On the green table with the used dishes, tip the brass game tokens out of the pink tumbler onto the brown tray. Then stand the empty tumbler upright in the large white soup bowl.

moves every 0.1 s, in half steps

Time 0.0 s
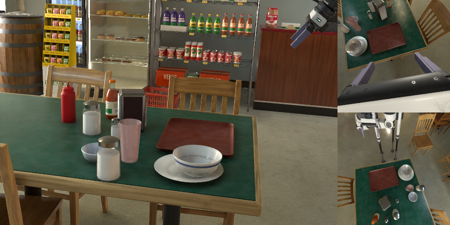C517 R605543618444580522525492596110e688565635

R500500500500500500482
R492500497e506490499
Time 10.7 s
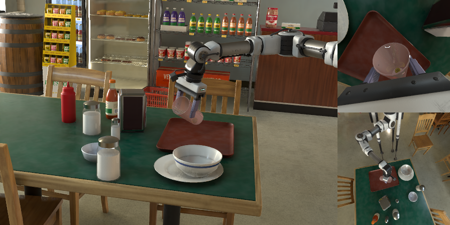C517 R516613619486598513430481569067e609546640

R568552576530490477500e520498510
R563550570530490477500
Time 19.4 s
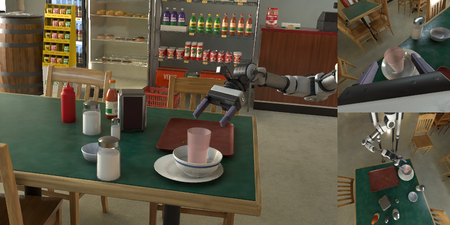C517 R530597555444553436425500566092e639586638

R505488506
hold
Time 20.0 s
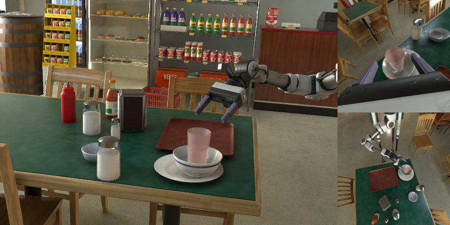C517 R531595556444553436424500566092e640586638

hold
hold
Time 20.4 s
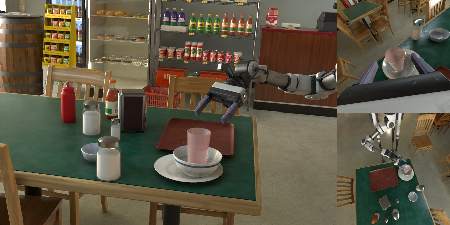C517 R531595556444553436424500566092e640586638

done
